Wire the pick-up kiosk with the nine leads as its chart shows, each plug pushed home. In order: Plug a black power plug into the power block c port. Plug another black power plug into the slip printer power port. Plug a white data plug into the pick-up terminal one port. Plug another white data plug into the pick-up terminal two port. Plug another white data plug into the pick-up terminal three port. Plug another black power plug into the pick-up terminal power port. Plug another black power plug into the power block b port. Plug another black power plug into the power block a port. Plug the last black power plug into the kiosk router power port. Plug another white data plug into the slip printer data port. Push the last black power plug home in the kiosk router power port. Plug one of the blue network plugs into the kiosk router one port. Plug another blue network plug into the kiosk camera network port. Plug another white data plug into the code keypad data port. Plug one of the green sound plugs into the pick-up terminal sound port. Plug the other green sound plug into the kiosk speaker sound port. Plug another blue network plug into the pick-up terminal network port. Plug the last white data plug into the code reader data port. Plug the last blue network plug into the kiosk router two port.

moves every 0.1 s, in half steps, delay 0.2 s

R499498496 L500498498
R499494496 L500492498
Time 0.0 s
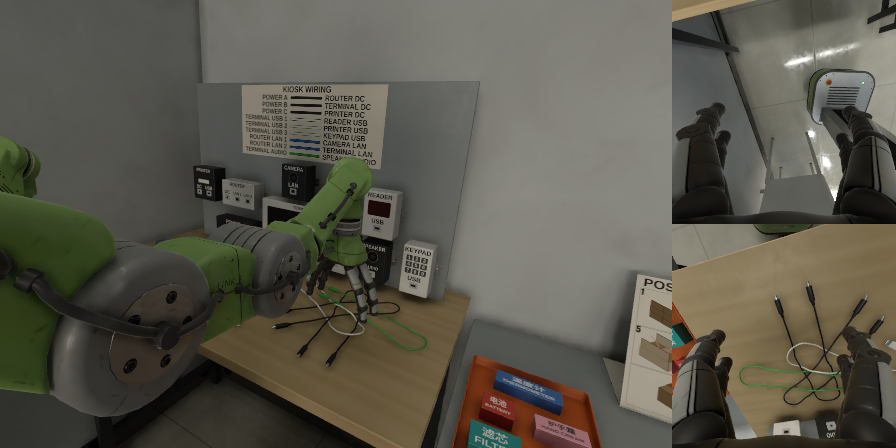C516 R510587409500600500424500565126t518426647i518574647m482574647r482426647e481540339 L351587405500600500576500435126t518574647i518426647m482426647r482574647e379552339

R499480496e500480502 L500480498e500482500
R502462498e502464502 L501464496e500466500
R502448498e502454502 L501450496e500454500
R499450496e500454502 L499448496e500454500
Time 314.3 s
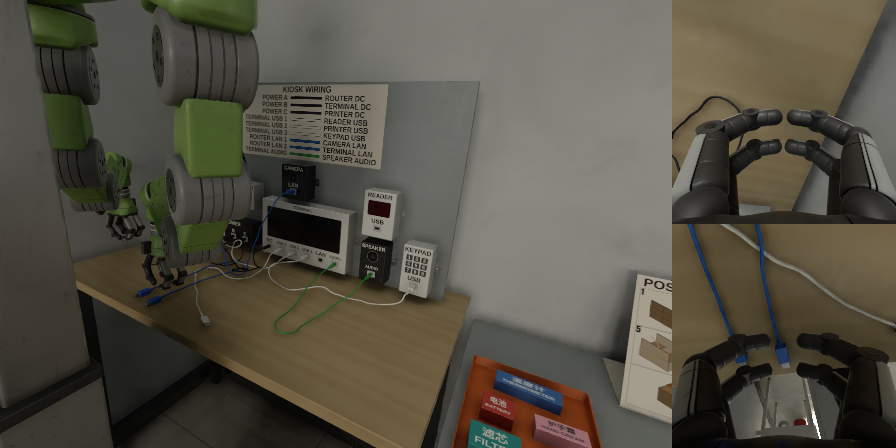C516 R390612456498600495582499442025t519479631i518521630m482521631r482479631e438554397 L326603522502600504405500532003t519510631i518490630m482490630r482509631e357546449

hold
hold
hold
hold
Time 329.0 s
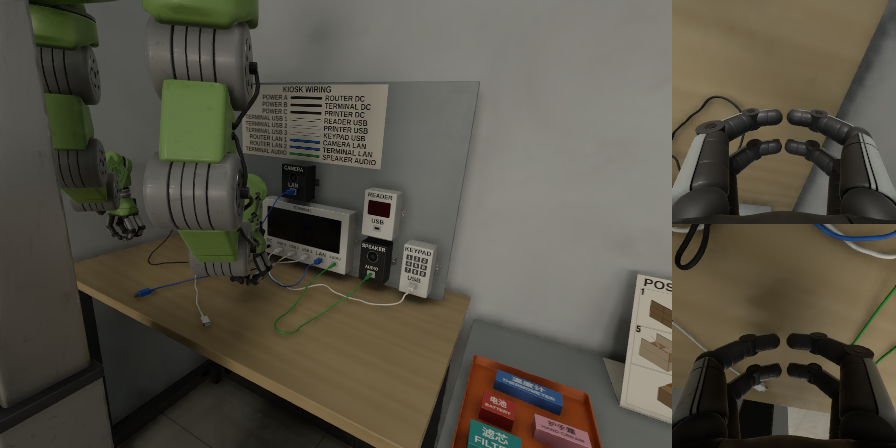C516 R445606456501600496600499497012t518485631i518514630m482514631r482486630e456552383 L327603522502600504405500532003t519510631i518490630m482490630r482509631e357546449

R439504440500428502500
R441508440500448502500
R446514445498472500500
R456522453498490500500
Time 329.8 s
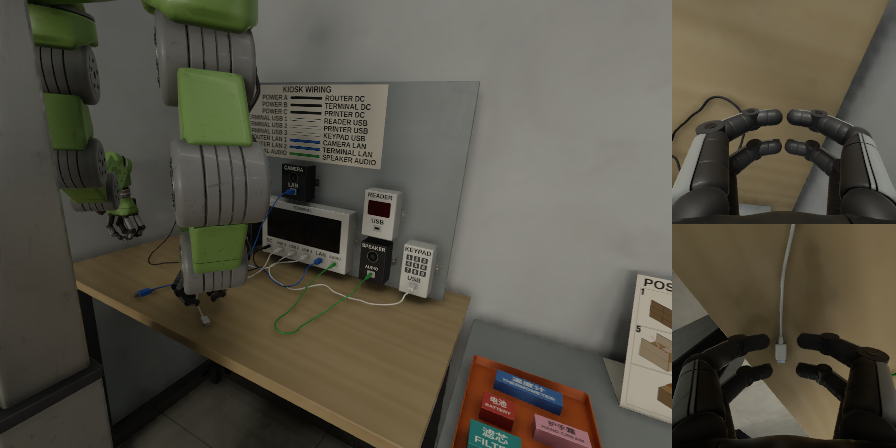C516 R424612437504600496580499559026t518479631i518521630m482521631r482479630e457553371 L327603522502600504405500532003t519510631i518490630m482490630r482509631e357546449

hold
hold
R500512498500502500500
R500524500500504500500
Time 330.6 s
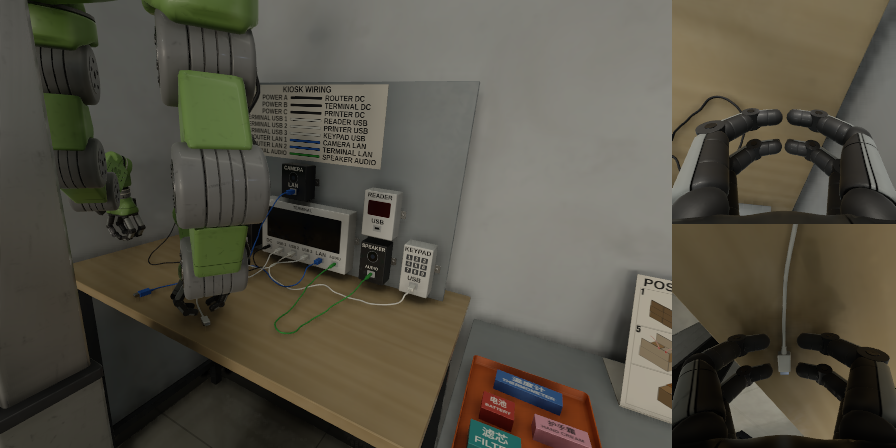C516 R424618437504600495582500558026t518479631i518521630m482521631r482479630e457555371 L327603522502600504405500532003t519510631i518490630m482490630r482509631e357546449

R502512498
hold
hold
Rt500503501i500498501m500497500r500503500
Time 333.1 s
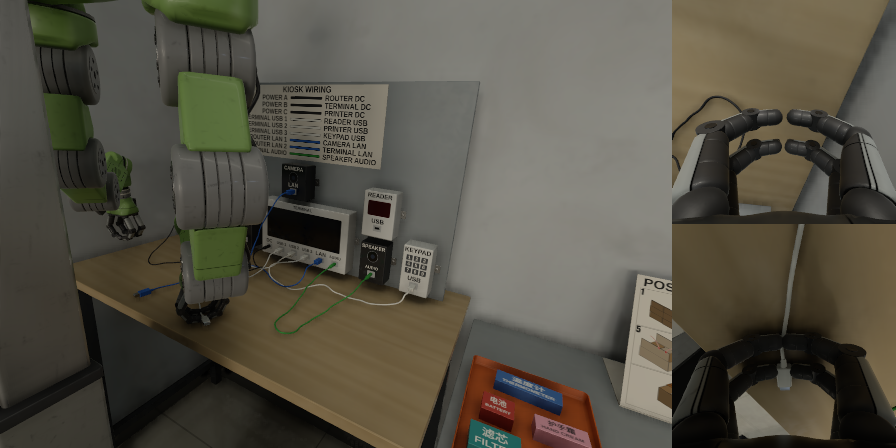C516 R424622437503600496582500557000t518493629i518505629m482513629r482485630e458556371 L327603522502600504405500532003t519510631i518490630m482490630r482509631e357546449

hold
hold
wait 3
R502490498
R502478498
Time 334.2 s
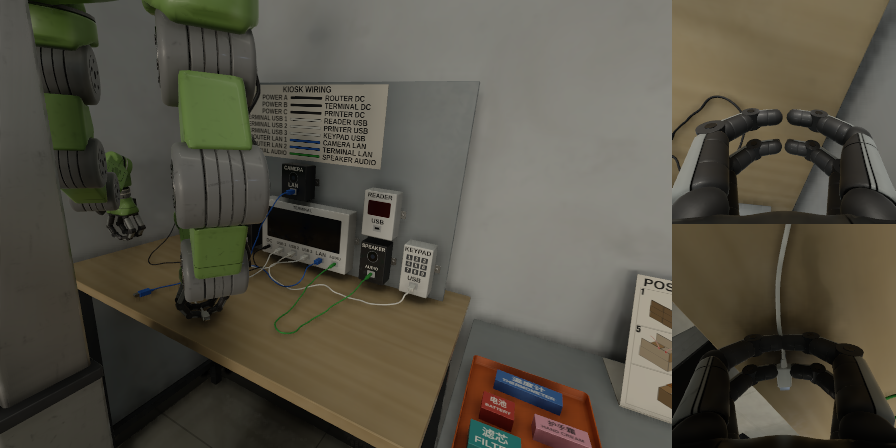C516 R424616437503600496582500557000t518494628i518503628m482514630r482486630e458555371 L327603522502600504405500532003t519510631i518490630m482490630r482509631e357546449

R500478498
hold
hold
R515494503500508500500
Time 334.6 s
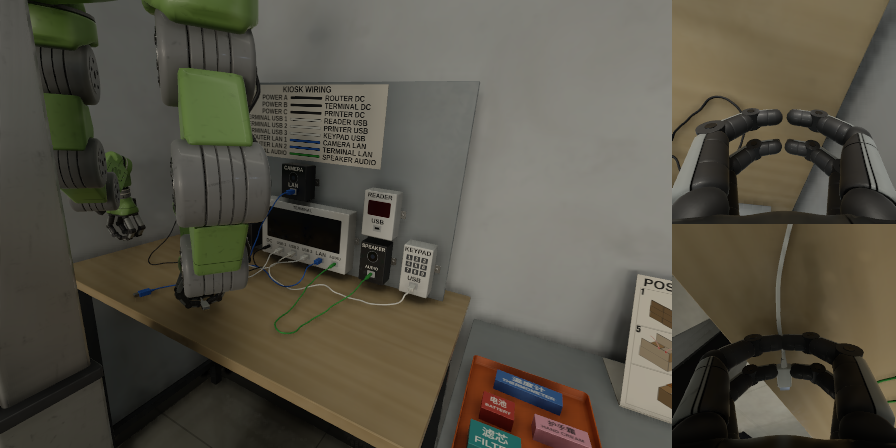C516 R424611437503600496582500557000t518494628i518503628m482514630r482486630e458553371 L327603522502600504405500532003t519510631i518490630m482490630r482509631e357546449

R533488509500520500500
R557480518500542500500
R582476526500562500500
R595472530500578500500
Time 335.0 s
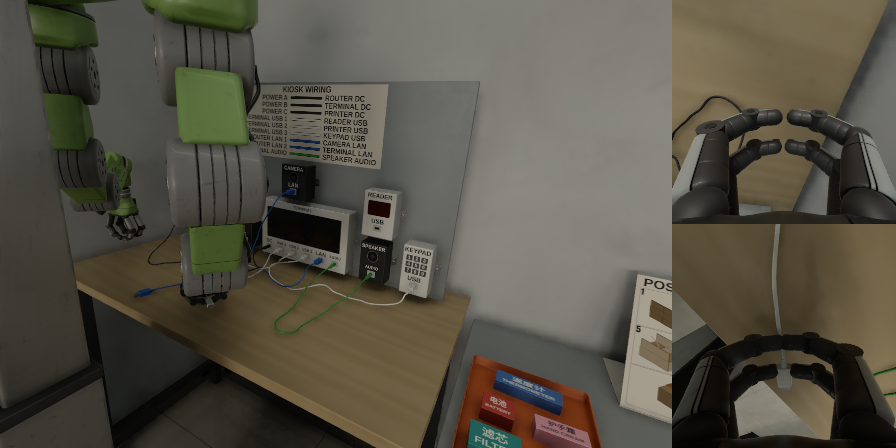C516 R430609439502600496590500544000t518494628i518503628m482514630r482486630e458553371 L327603522502600504405500532003t519510631i518490630m482490630r482509631e357546449

R595470530500588498500
R590470527500592498500
R587472521500592498500
R582476516500590498500
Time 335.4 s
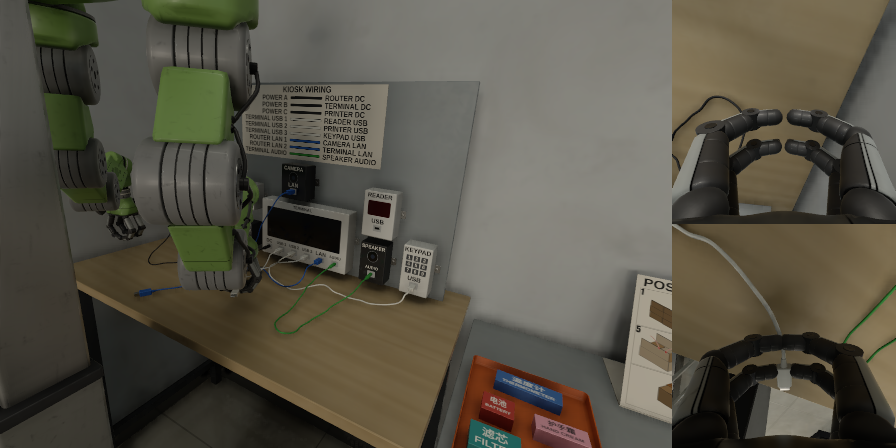C516 R450603446498600495599501484000t518494628i518503628m482514630r482486630e458552373 L327603522502600504405500532003t519510631i518490630m482490630r482509631e357546449

R577476513500590498500
R574476512500592498500
R572478508500592498500
R569478507500590498500
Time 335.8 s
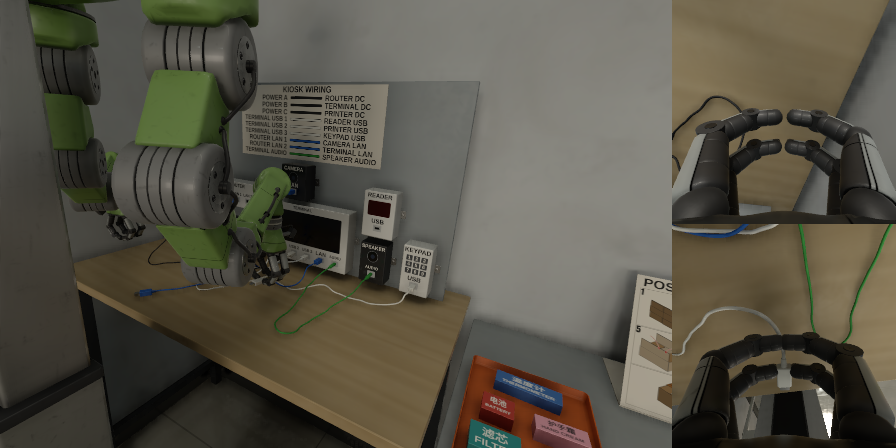C516 R466598449496600497567501426000t518494628i518503628m482514630r482486630e459552376 L327603522502600504405500532003t519510631i518490630m482490630r482509631e357546449

R565478506500590498500
R563478504500590498500
R561478505500590498500
R559478505500590498500
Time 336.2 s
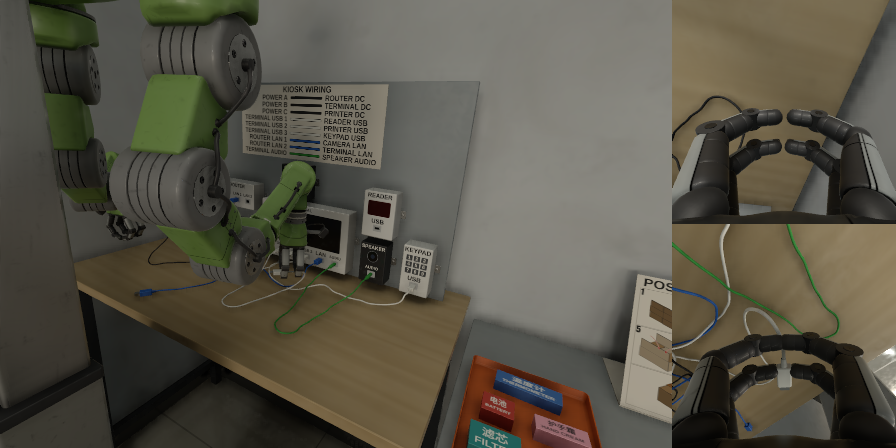C516 R480594451495600500507500400000t518494628i518503628m482514630r482486630e462552380 L327603522502600504405500532003t519510631i518490630m482490630r482509631e357546449

R557478506500590500500
R553478506500590500500
R553476508500590498500t500519485i500472475r500530477
R554476510500590498500
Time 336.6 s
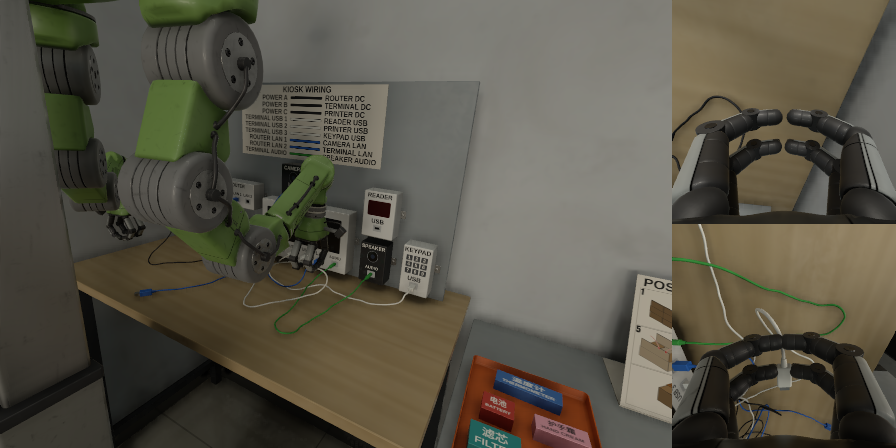C516 R492589453496600503444500417000t518493629i518504629m482514630r482486630e465553385 L327603522502600504405500532003t519510631i518490630m482490630r482509631e357546449

R554476512500590500500
R557474516500590500500
R559472517500590498500t500519484
R565466522500590498500
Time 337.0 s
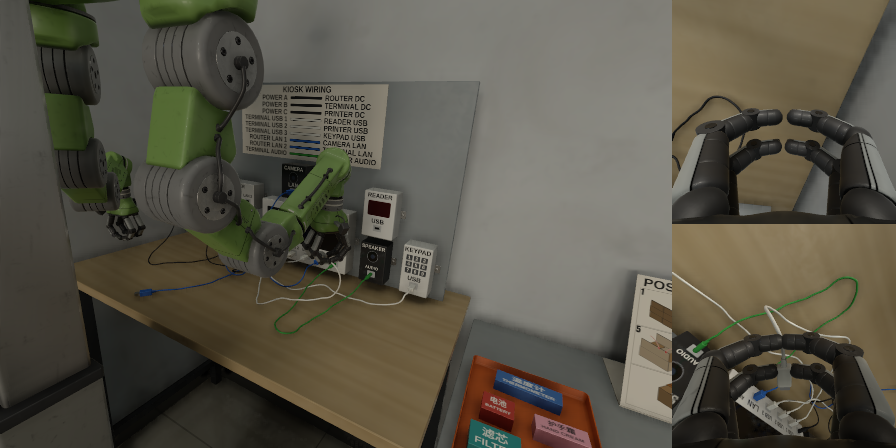C516 R505583456499600504403500477000t518493630i518504629m482514630r482486630e471552391 L327603522502600504405500532003t519510631i518490630m482490630r482509631e357546449

R567462526502588500500
R569456531502580500500
R565454534500568500500
R557464542500540498500
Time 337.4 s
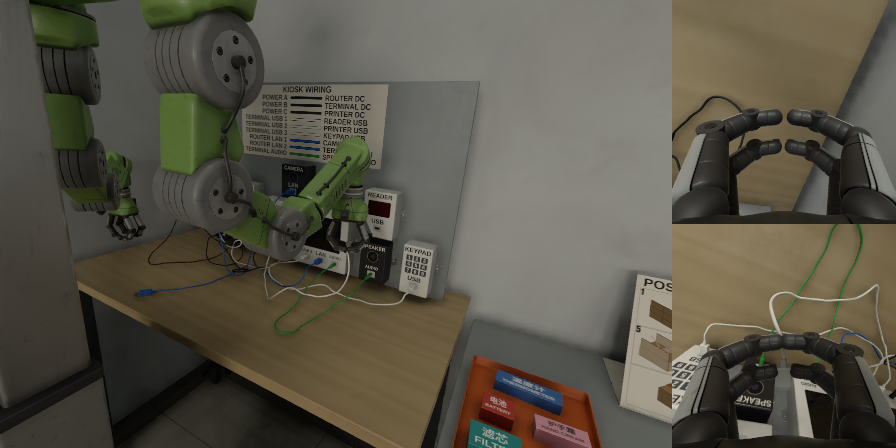C516 R517577462501600504405500531000t518493630i518504629m482514630r482486630e478545400 L327603522502600504405500532003t519510631i518490630m482490630r482509631e357546449

R548480547502514498500
R532494542502502500500
R519498530
R507500513
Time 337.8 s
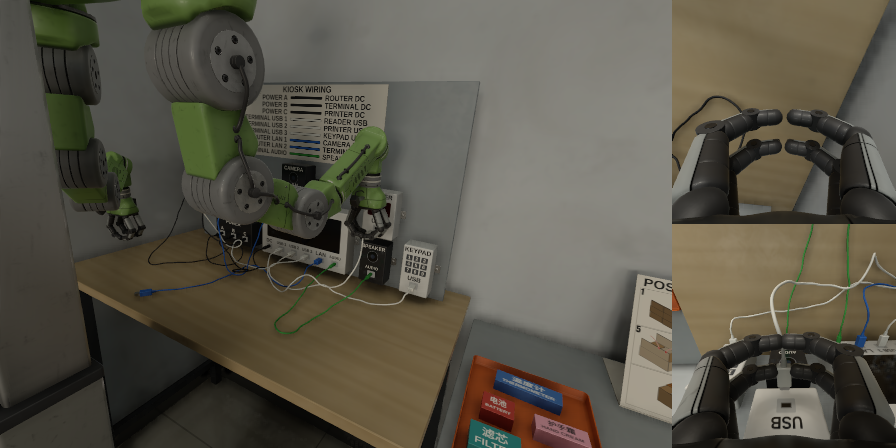C516 R528572471502600503413500548000t518493630i518504629m482514630r482486630e487539410 L327603522502600504405500532003t519510631i518490630m482490630r482509631e357546449

hold
R499498496
hold
hold
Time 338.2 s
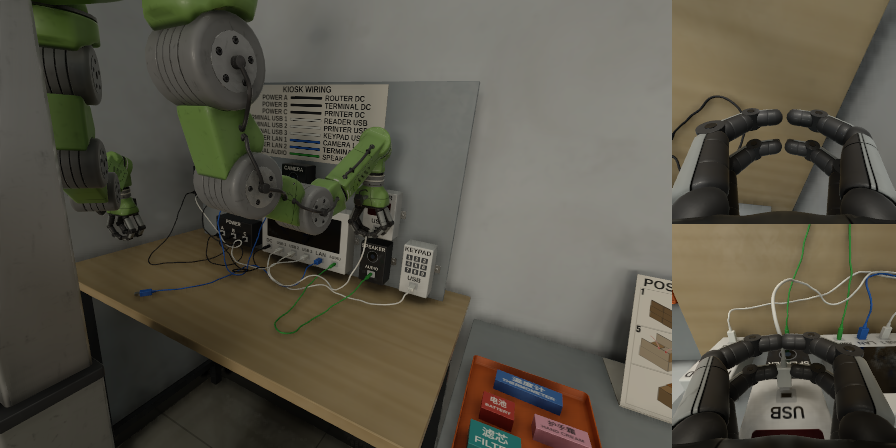C516 R529572473502600504412500548000t518493630i518504629m482514630r482486630e488539412 L327603522502600504405500532003t519510631i518490630m482490630r482509631e357546449

R501500504
R502502508
R504500507
R503500505e504492507
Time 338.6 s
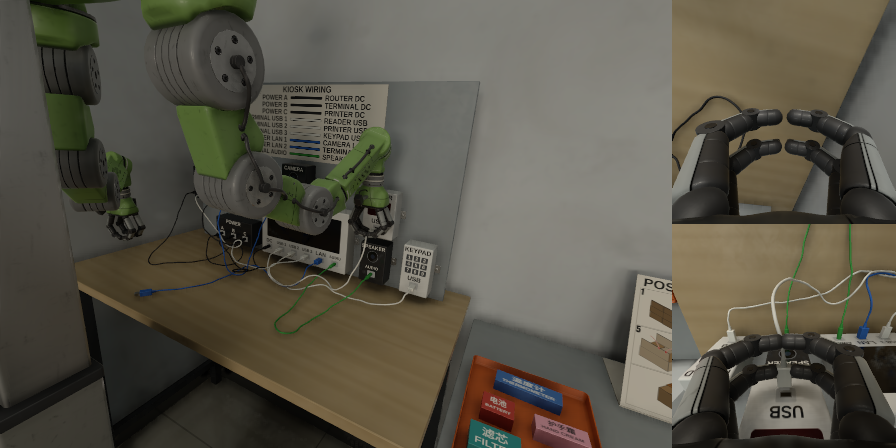C516 R529572475502600504412500548000t518493630i518504629m482514630r482486630e488539413 L327603522502600504405500532003t519510631i518490630m482490630r482509631e357546449

R505498505e503488505 Le500498502
R503498505e504490507
R505498505e503490505 Le500504502
R505496505
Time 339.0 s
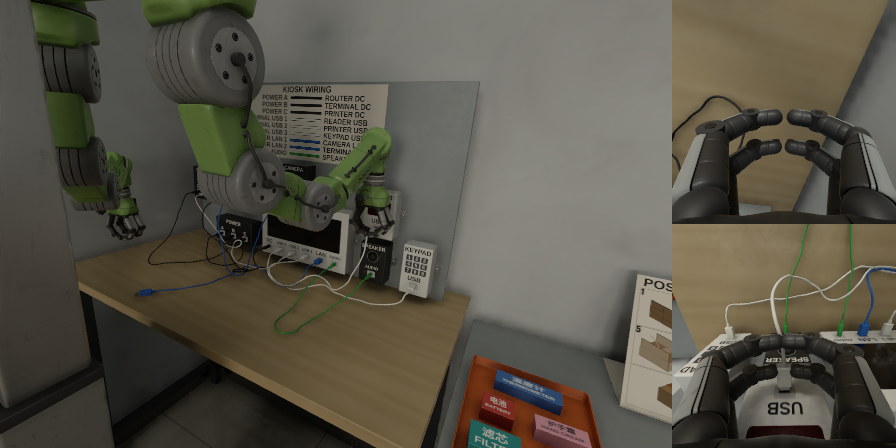C516 R530572476502600504412500548000t518493630i518504629m482513630r482486630e489537414 L327603522502600504405500532003t519510631i518490630m482490630r482509631e357546449

R506496507
R506496509
R509496510
R509496510
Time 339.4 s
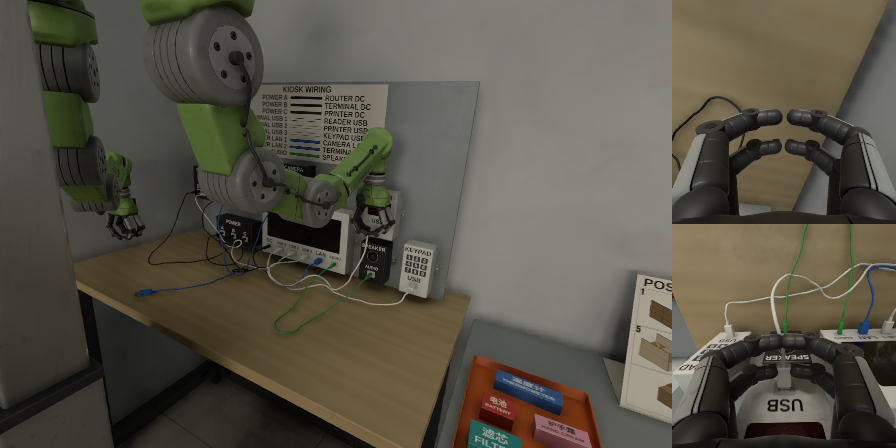C516 R530572477502600504412500548000t518493630i518504629m482513630r482486630e489536415 L326603521502600504405500532003t519510631i518490630m482490630r482509631e357546449

R509496512
R509496512
hold
hold
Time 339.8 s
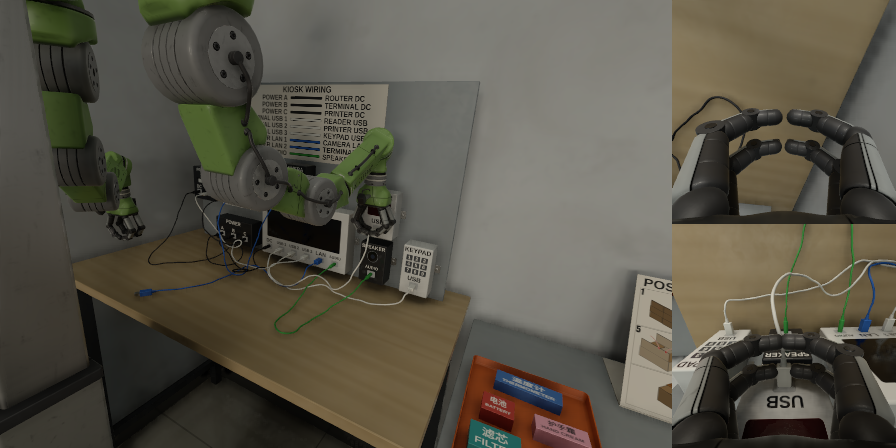C516 R531572479502600504412500548000t518493630i518504629m482513630r482486630e490535416 L327603521502600504405500532003t519510631i518490630m482490630r482509631e357546449

Rr500531476
hold
hold
R505498503t500517486i500475478m500472479r500528479 L513500495
R502498500t500506494i500489490m500484490r500516490 L528500487
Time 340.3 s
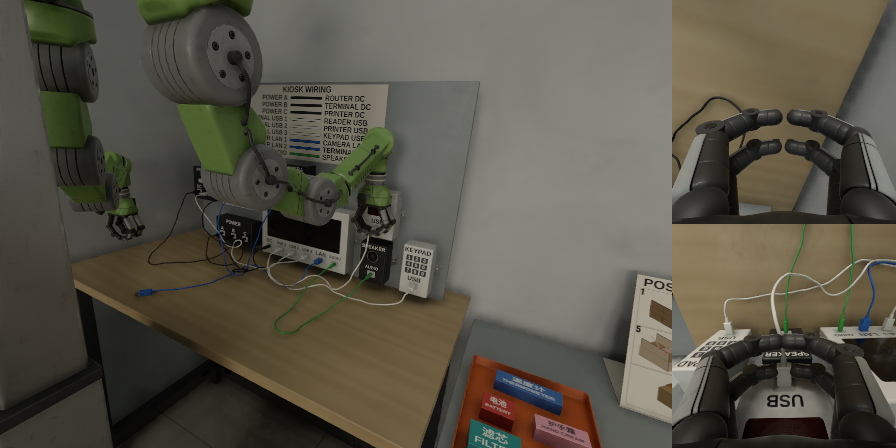C516 R531572479502600504412500548000t518493630i518504629m482514630r482486630e490535416 L326603521502600504405500532003t519510631i518490630m482490630r482509631e357546449

Rt500492501i500508499m500500498r500501498 L553500471
R502498500t500487501i500515501m500506501r500495501 L577498458
R502498500t500486502i500517502m500508501r500494501 L594498446
Rt500492501i500512502m500508501r500494501 L606498441
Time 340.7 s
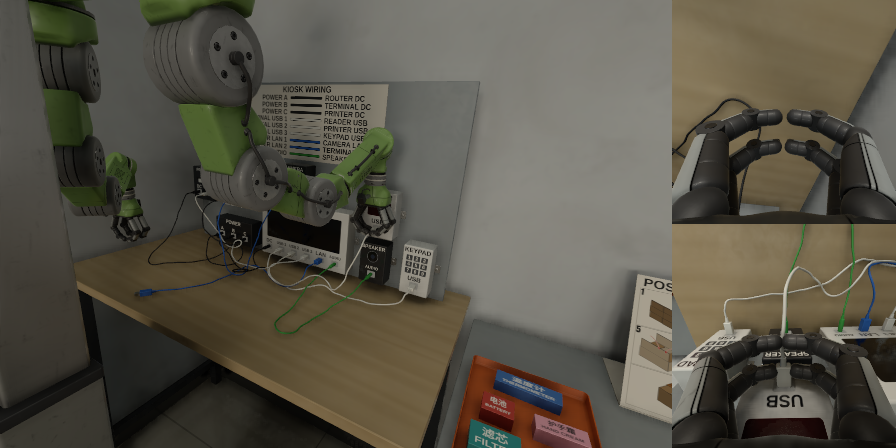C516 R531572479502600504412500548006t518487630i518510629m482515629r482484630e490536416 L337603516501600504405500532003t519510631i518490630m482490630r482509631e363549442

Rt500498500i500505501m500503501r500497501 L611500438
R499496494 L609500438
R496486493t500501500i500499500m500499500r500501500 L600500442
R493476489 L585500452
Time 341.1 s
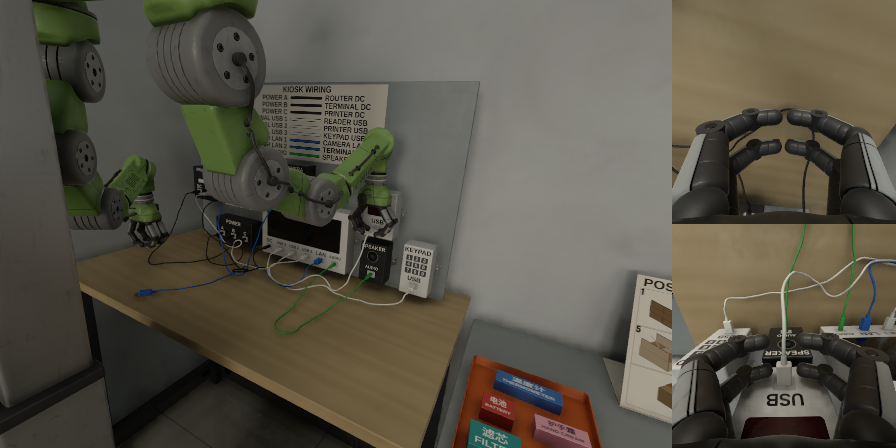C516 R531572479502600504412500548025t518479631i518521631m482521631r482479631e490535416 L359603504501600505405499532003t519510631i518490630m482490630r482509631e371552426

R489474480 L562500465
R482478467 L538500479
R472488449 L518500488
R462502433t500502500i500497500m500497500r500503500
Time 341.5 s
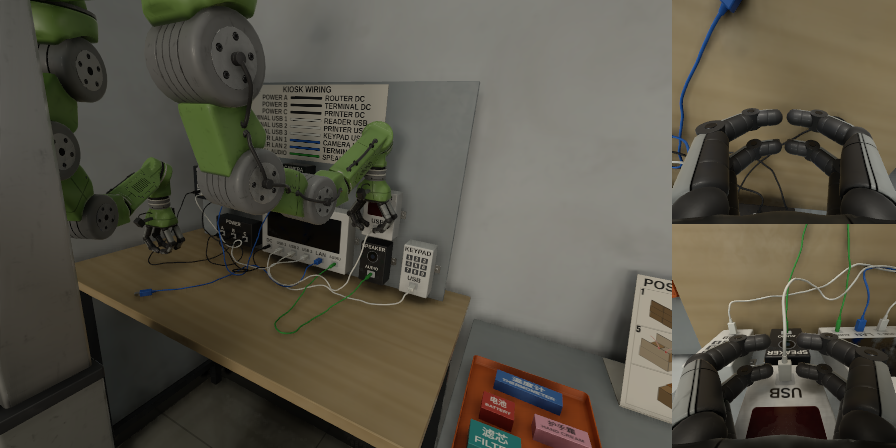C516 R529568475502600504412500548024t518480631i518520631m482520631r482480631e488534413 L373603496501600504405499532003t519510631i518490630m482490630r482509631e372552417

R457534421t500505500i500495500m500495500r500505500
R457564418i500495500m500495500r500505500 L498498498
R460590423t500504500i500495500m500495500r500505500
R464600432t500503500i500495500m500495500r500505500
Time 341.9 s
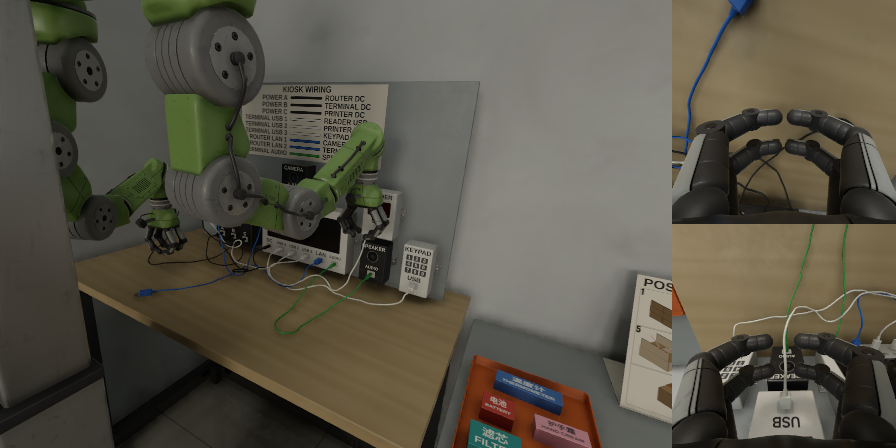C516 R521574460503600505412500548016t518484631i518516631m482517631r482484631e479542399 L373603496502600504405500532003t519510631i518490630m482490630r482509631e372552417

R469598444t500503500i500495500m500495500r500505500
R473586453t500503500i500496500m500495500r500504500
R480564466t500504500m500497500
R486540476t500501499i500496498m500496498r500504498
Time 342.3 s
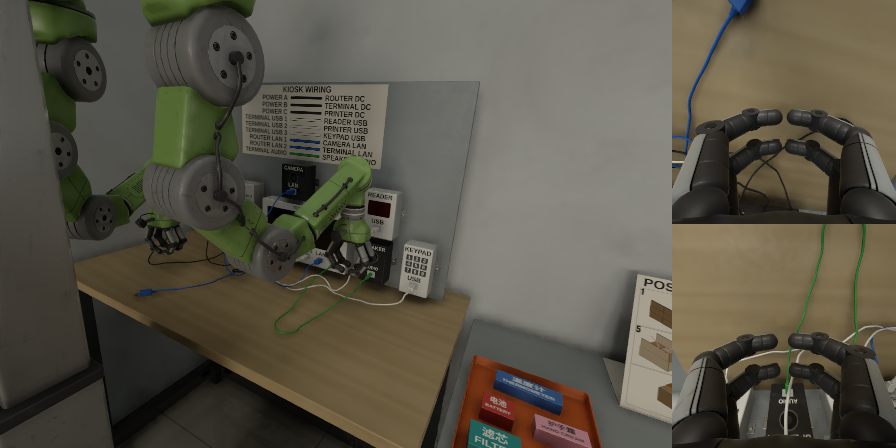C516 R514594448502600504412500548007t518487631i518511631m482511631r482489631e471556386 L374603496502600504405500532003t519510631i518490630m482490630r482509631e372552417

R495516487t500505496i500490494m500490494r500510494
R499504494t500501500i500500501m500500501r500500501
Ri500503502m500502502r500498502
Rm500503502r500497502
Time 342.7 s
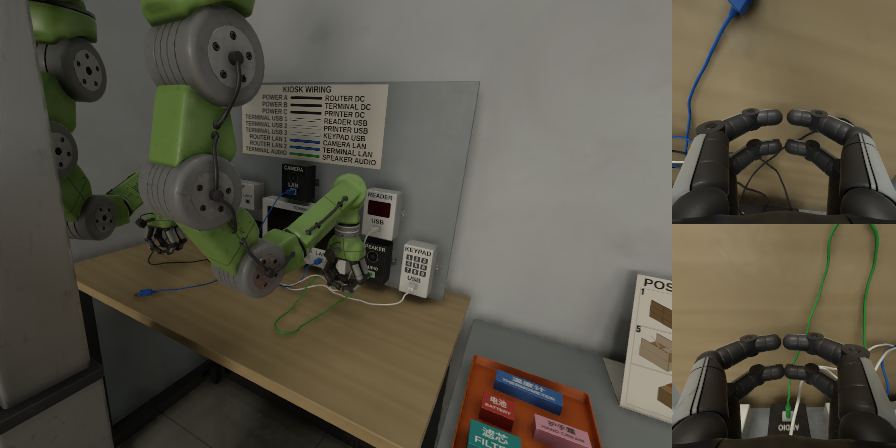C516 R513599445502600504412500548000t518491629i518505628m482506629r482494629e468558383 L373603496502600504405500532003t519510631i518490630m482490630r482509631e372552417

hold
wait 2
R498498498 L498500498
hold
hold
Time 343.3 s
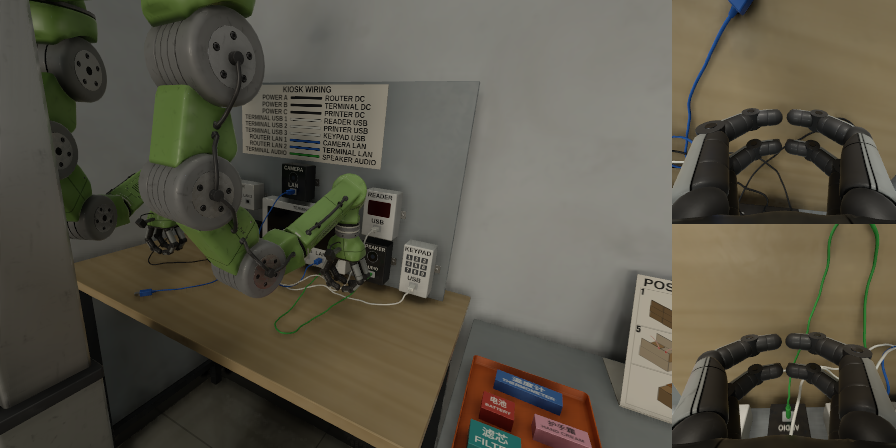C516 R513599445502600504412500548003t518490631i518510631m482509631r482491631e468558383 L373603496502600504405500532003t519510631i518490630m482490630r482509631e372552417

R500500498
hold
B500503500
B500512500
B500524500
B500536500
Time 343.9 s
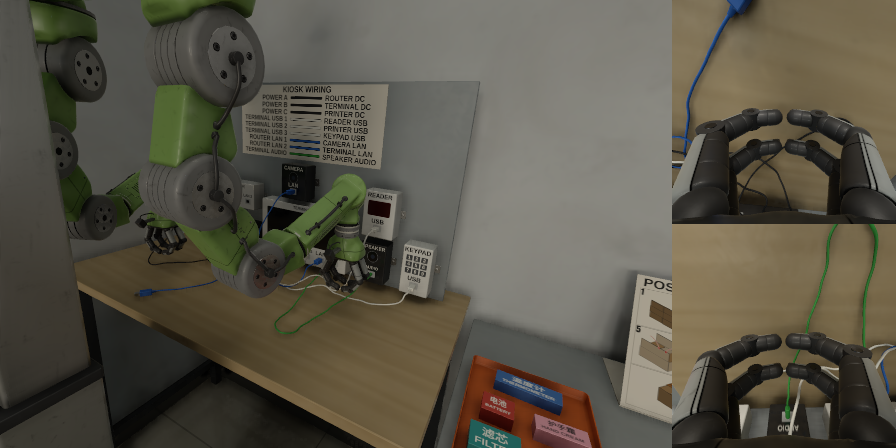C516 R512599446502600504412499548003t518490631i518510631m482509631r482491631e467558384 L372603496501600504405500532003t519510631i518490630m482490630r482509631e370552418

B500546501
B501554501
B501558500
B500557500
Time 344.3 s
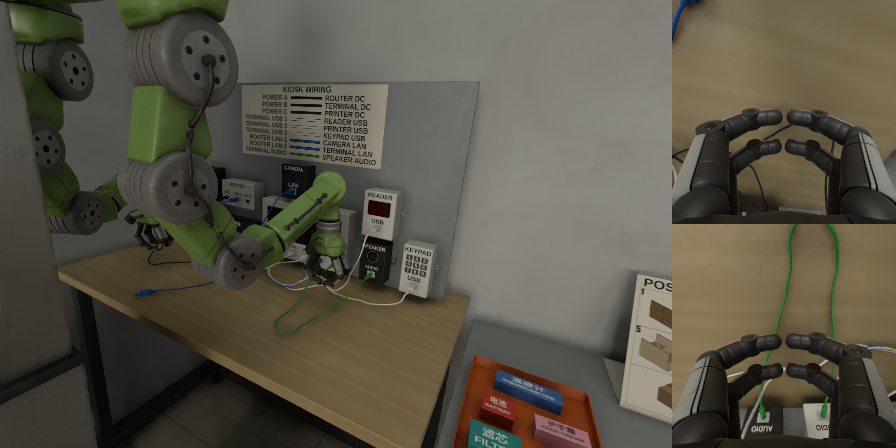C516 R495599455502600504412500548003t518490631i518510631m482509631r482491631e451558393 L356603506502600504405500532003t519510631i518490630m482490630r482509631e354552427

B500554500
B500549501
B500540500
B500529500
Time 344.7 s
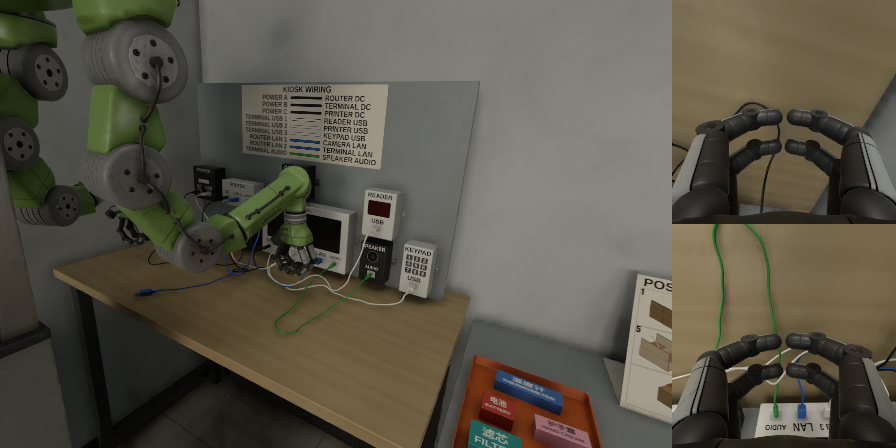C516 R472599468502600504412500548003t518490631i518510631m482509631r482491631e431558404 L333603518502600504405501532003t519510631i518490630m482490630r482509631e334552438

B500517500
hold
hold
hold
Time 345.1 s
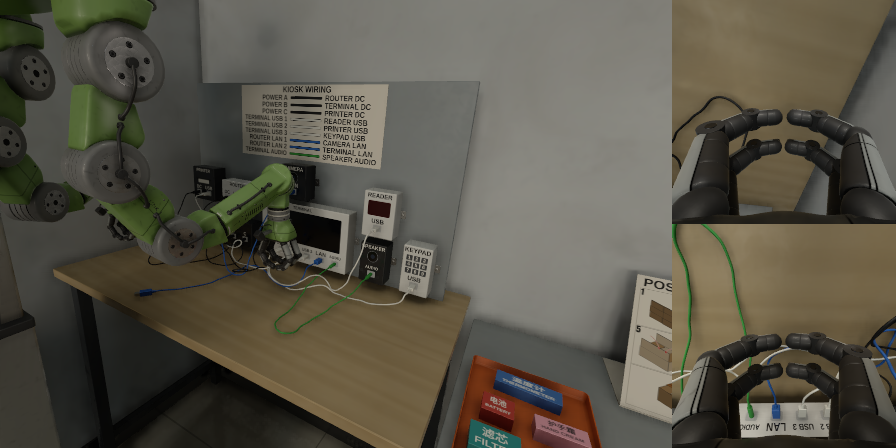C516 R467599471502600504412500548003t518490631i518510631m482509631r482491631e423558408 L327604521502600504405501532003t519510631i518490630m482490630r482509631e327552442

hold
hold
hold
hold
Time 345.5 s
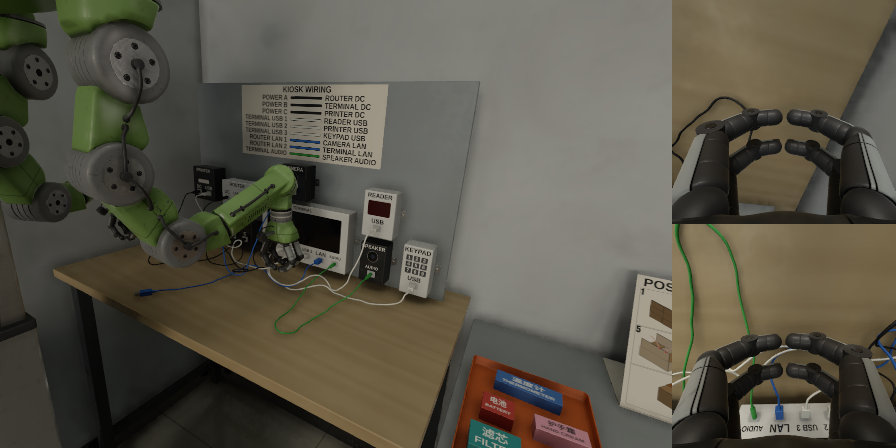C516 R468599470502600504412500548003t518490631i518510631m482509631r482491631e423558408 L329603520501600504405500532003t519510631i518490630m482490630r482509631e327552442

hold
hold
hold
R487500497500494500500t500495500i500505500m500505500r500495500
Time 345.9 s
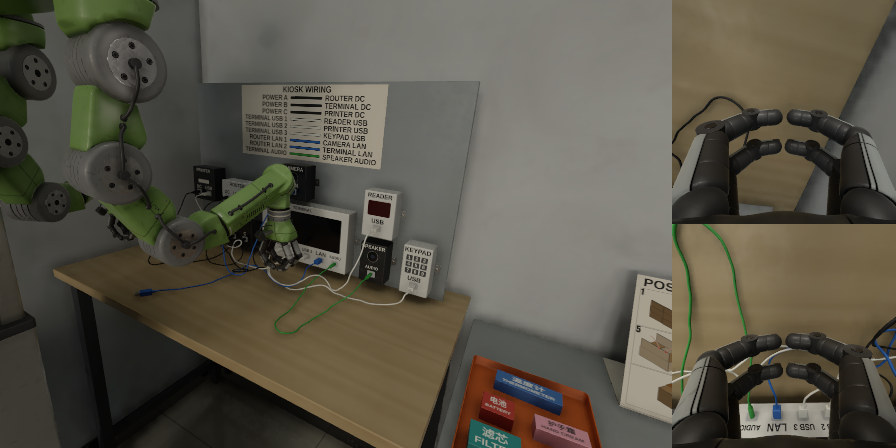C516 R467599470502600504412500548003t518490631i518510631m482509631r482491631e423558408 L328603521502600504405500532003t519510631i518490630m482490630r482509631e327552442

R469502499500484500500t500490500i500510500m500511500r500489500
R442504499500466500500t500490500i500511500m500511500r500489500
R420504498500446500500t500493500
R407508497500428500500
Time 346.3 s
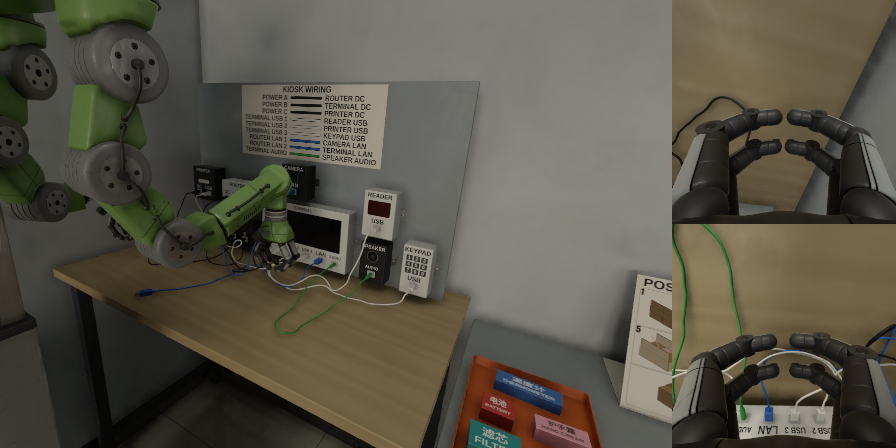C516 R462600470502600504407500536019t518482631i518517631m482517631r482483631e421558405 L328603521502600504405500532003t519510631i518490630m482490630r482509631e327552442

R407508499502416500500i500501500
R412508502502410502500
R416508503500408502500
R421506506500408502500
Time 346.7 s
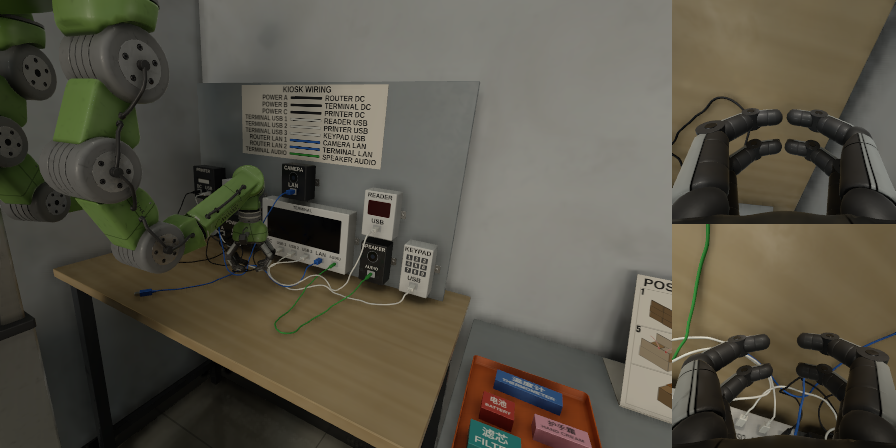C516 R442601470500600505402501479026t518479631i518521631m482521631r482479631e415559398 L328603521502600504405500532003t519510631i518490630m482490630r482509631e327552442

R422506508500410502500
R420506508500410502500
R420506508500410502500
R417506505500410502500
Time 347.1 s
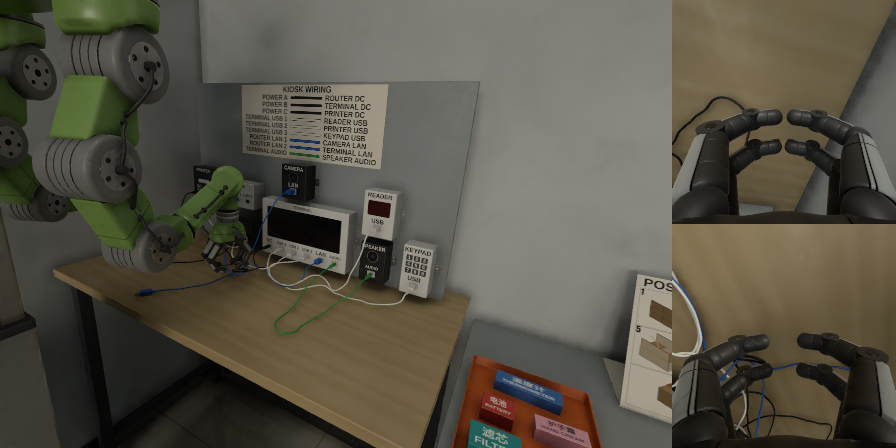C516 R425603472497600503437500423026t518479631i518521631m482521631r482479631e414558396 L328603521502600504405500532003t519510631i518490630m482490630r482509631e327552442

R412508500500410502500
R404508493500410502500
R398508484500410502500
R393508473500416502500
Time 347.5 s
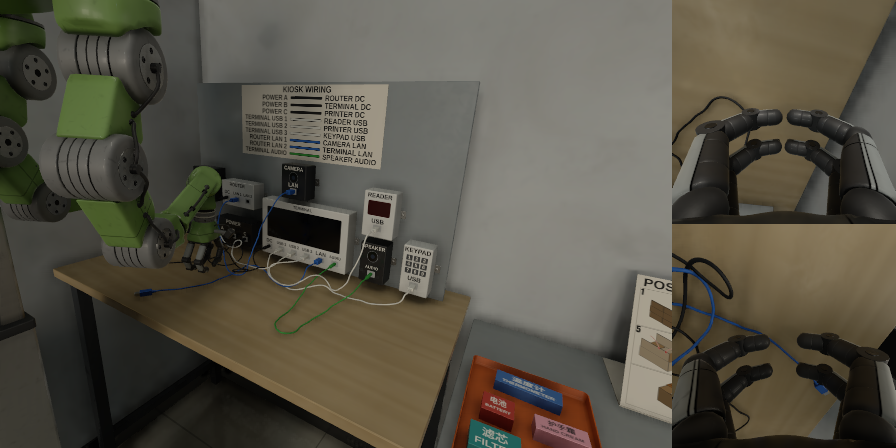C516 R406605473496600500498500400026t518479631i518521631m482521631r482479631e414557397 L328603521502600504405500532003t519510631i518490630m482490630r482509631e327552442

R395512464500428502500
R410518463500452502500
R431524469501478504500
R461528482501494504500
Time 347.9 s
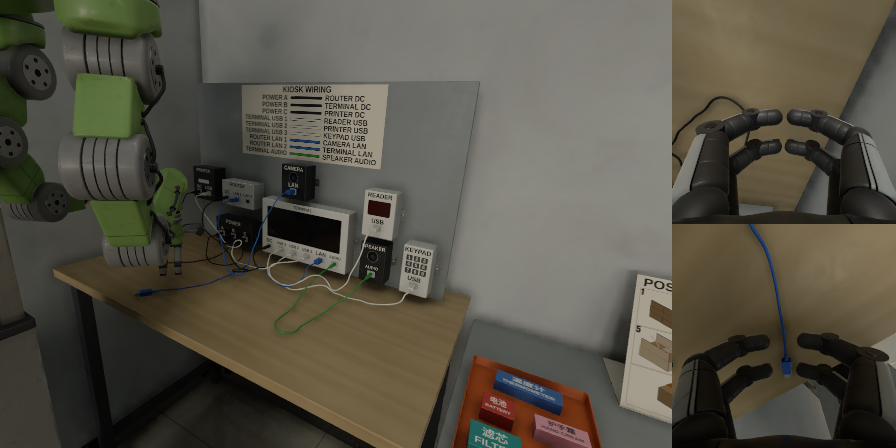C516 R385608467497600497548499412026t518479631i518521631m482521631r482479631e413556397 L328603521502600504405500532003t519510631i518490630m482490630r482509631e327552442

R484528491
R497518497
hold
hold
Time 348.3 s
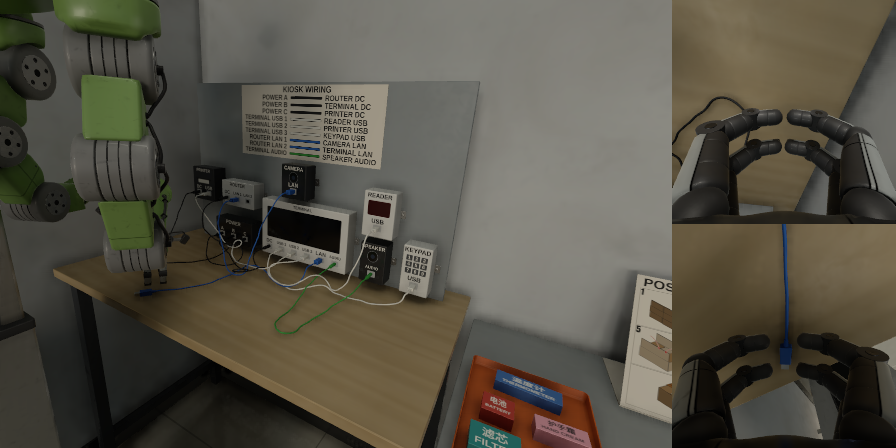C516 R380613464496600497550500414026t518479631i518521631m482521631r482479631e413558396 L328603521502600504405500532003t519510631i518490630m482490630r482509631e327552442

R502500498500500500500
hold
Re500514500 Le500514502
R502510498500504500500
R501522496500508500500
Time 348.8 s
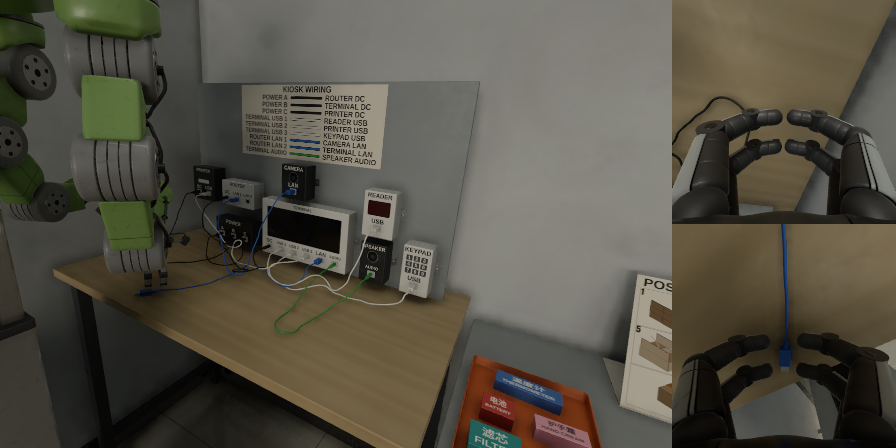C516 R380613464495600497550500414026t518479631i518521631m482521631r482479631e413559396 L328603521502600504405500532003t519510631i518490630m482490630r482509631e327553442

R501530496500510500500
R501534494
R503530495502504500500
R501524496
